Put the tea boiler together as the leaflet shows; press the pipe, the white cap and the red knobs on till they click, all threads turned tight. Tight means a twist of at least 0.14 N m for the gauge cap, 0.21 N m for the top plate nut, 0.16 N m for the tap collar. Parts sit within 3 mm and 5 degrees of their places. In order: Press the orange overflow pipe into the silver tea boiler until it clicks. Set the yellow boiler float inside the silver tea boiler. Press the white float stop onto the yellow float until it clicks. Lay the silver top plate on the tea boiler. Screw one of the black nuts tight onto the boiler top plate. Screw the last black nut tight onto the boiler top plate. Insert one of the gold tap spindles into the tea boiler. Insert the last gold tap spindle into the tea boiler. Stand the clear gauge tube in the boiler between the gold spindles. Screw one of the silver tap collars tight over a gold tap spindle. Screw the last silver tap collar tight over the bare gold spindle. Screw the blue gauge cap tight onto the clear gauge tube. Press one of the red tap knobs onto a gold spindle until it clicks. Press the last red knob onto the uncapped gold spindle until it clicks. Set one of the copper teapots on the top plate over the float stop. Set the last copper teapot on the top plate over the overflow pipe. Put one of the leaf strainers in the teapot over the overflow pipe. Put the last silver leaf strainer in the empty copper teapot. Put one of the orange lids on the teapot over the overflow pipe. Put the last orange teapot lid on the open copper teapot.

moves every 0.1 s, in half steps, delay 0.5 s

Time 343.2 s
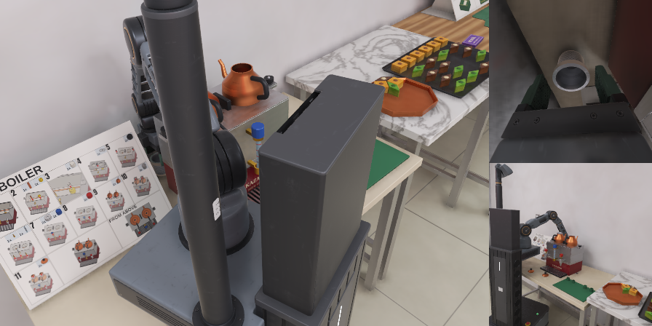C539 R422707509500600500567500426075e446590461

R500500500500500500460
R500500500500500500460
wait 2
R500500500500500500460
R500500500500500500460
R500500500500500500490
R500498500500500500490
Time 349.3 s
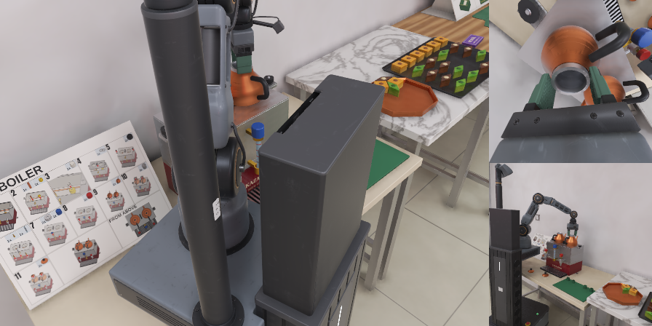C539 R490633511500600500521500402057e481555431

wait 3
R501490498
R502476496
R512464477500504500500
R529462443500510500500
R545464413500514500500
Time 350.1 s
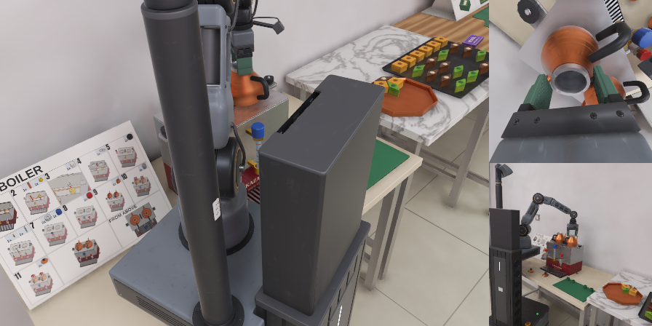C539 R491634511499600500521500402069e481555431

R554464395500518500500
R557484390498520499500
R557518390498518499500
R550556402498516499500
R542588418498514499500
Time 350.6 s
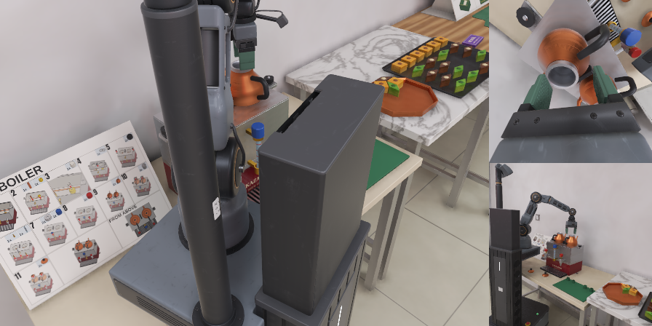C539 R494627505499600500517500402069e481553424

R536606431498512499500
R534612434500510500500
R532614438500510500500
R529614440498510499500
R524618449498508499500
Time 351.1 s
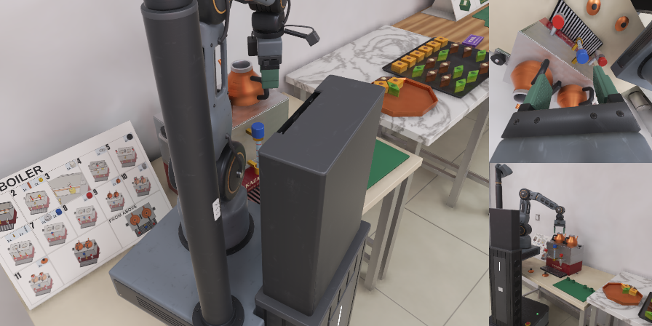C539 R509628476500600501501501400069e478548403

R520622461500508500500
R515626472
R508630484501502498500
R504624493
R501614498
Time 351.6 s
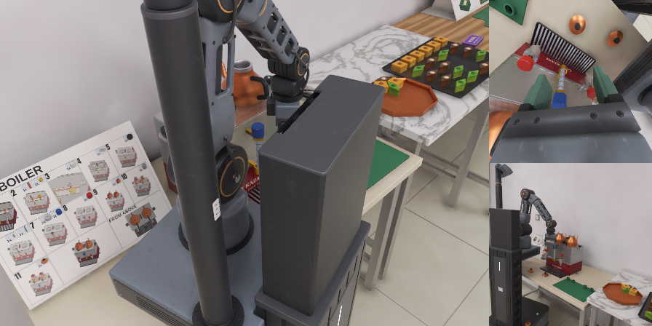C539 R519659459499600500490500400069e484549409

R500590500
R499558502
R500532500
R500514500
R500506500
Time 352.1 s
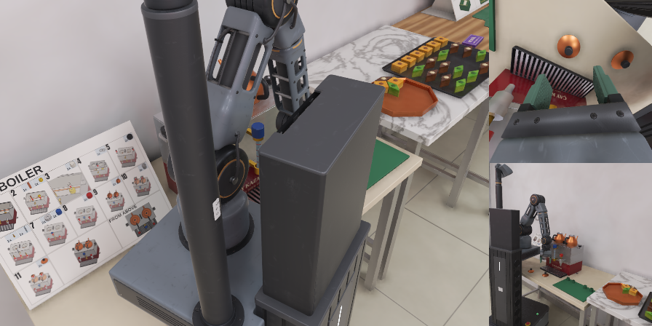C539 R522693452500600500486500401069e506562432

hold
hold
hold
R504504502500500500466
R507512504
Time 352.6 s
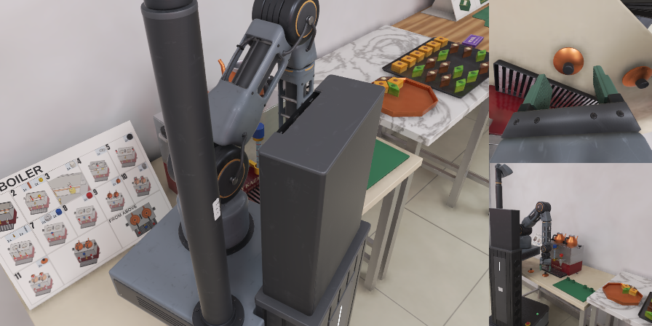C539 R522708452500600500486500401069e515574442

R507522504
R505528503
R502526501
R500518500
R500510500
hold
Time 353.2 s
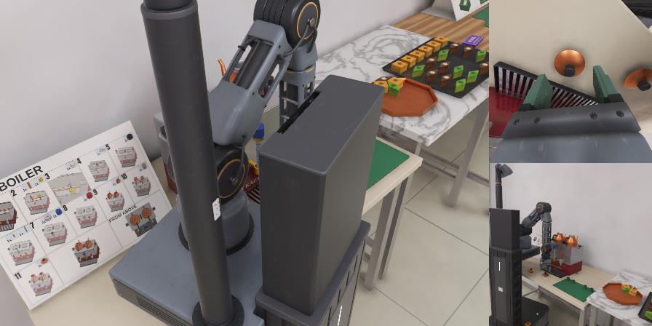C539 R523710452500600500486500401065e516576443

hold
hold
R500498500500500500465
hold
hold
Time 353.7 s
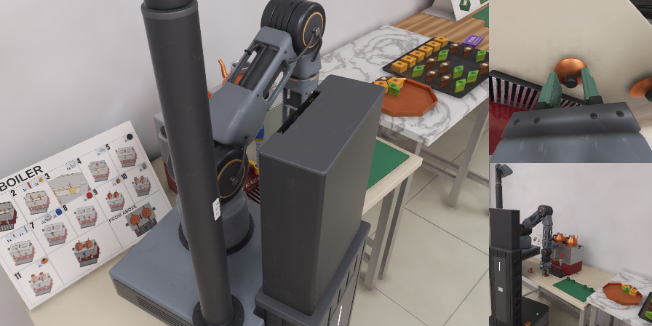C539 R524716452500600500486500401035e519581446

hold
hold
hold
hold
hold
hold
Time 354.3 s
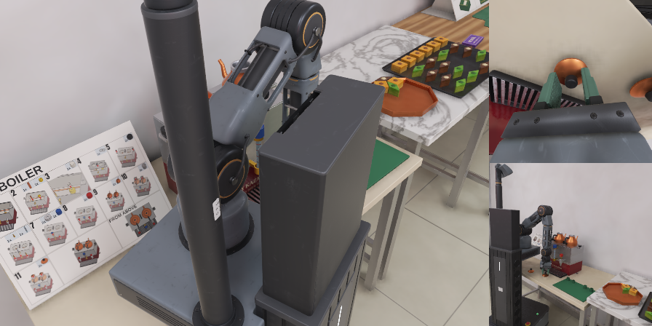C539 R524716452500600500486500401033e519581446

R500494500
R500488500
R498480499
R500460500
R500432500
R500408500
R500390500
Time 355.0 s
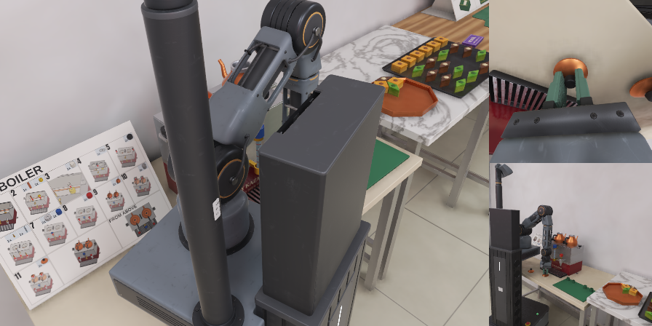C539 R524715452500600500486500401018e519580446

R500380500
R500378500
R500378500
R500378500
R496378503
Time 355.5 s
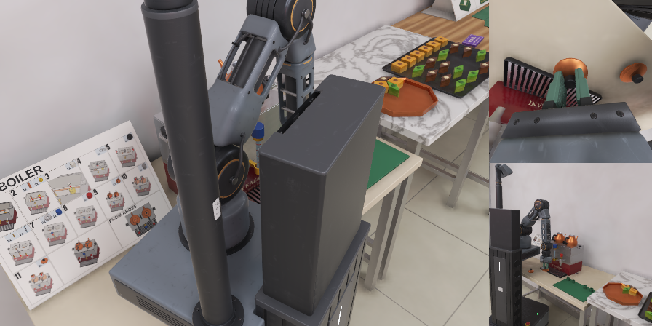C539 R524700452500600500486500401018e511568437

R490378506497496501500
R474384516497488501500
R452396527500480500500
R430412536500472500500
R414430545499466502500
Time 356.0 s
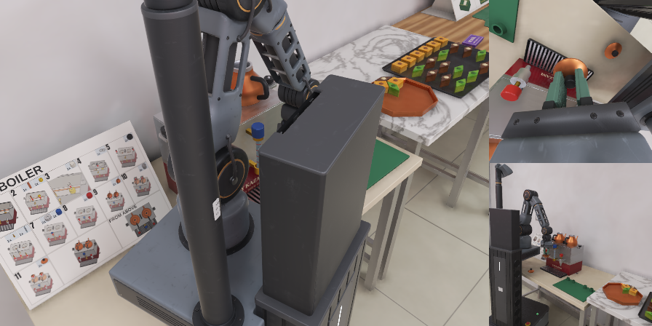C539 R524666453500600501486501401018e488550412

R404446551499460502500
R399456556499458502500
R396462557502458501500
R395462556502458501500
R395462556499458502500
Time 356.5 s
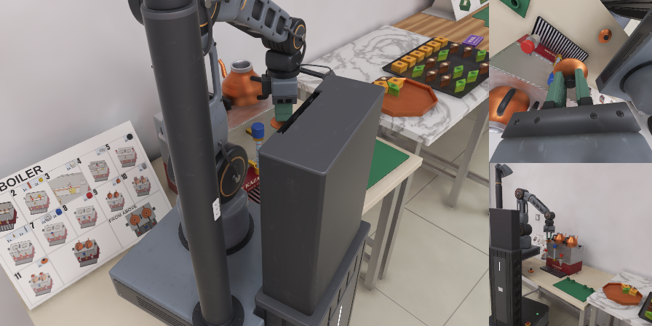C539 R513637458501600500501500400018e473549393

R395462556499456502500
R403474553499460502500
R417496543501468503500
R444514530502478501500
R475524514
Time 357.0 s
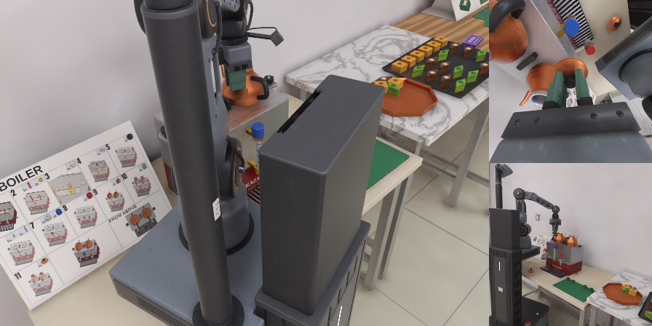C539 R485624472501600500539500408018e476549391

R493524505
R499514502
R500506500
R500502500
hold
